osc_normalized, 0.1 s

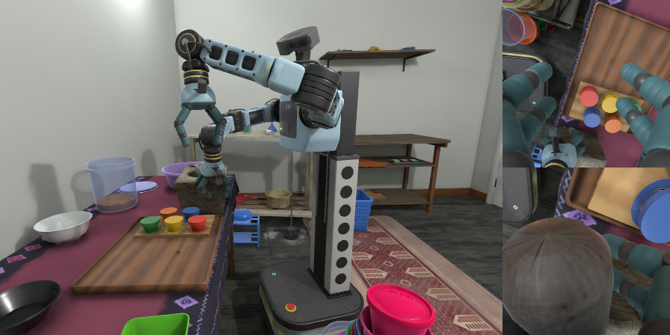R 449 117 802, 3 -16 -99, 98 19 0, 46, tips 19 -45 131, 19 18 122, -19 25 123, -19 -42 128. L 486 384 1032, -2 15 -99, 100 10 0, 59, tips 18 38 131, 19 -37 131, -19 -38 131, -19 38 131. Base. Camera 505 1029 1106, -21 -95 -22, -97 22 -2

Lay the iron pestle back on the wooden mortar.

[0.000, 0.000, 0.000, 0.000, 0.000, 0.000, -0.12, 0.000, 0.015, 0.003, 0.000, 0.038, 0.021, 0.000, 0.023, 0.023, 0.000, 0.042, 0.016, 0.000, 0.000, 0.000, 0.000, 0.000, 0.000, -0.06, 0.000, 0.000, 0.000, 0.000, 0.000, 0.000, 0.000, 0.000, 0.000, 0.000, 0.000, 0.000, 0.000, 0.000, 0.000]
